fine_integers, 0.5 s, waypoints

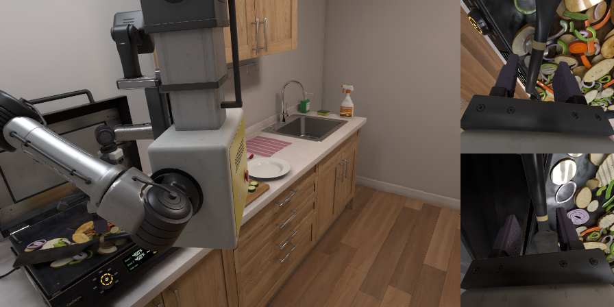R 529 -366 1141, -1 -5 -100, -98 17 0, 50. L 384 -19 1126, 8 4 -100, 45 -89 0, 50. Base. Camera -202 683 1674, 18 -90 -39, -98 -16 -8
52892,-36610,114083,19932,-23734,534,4995,38374,-1910,112563,-30344,-7152,-1395,5026,0,0,0

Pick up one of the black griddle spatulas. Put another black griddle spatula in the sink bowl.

52315,-36435,108935,19564,-23955,772,4995,38362,-2171,107173,-30346,-7164,-1408,5026,2,0,0
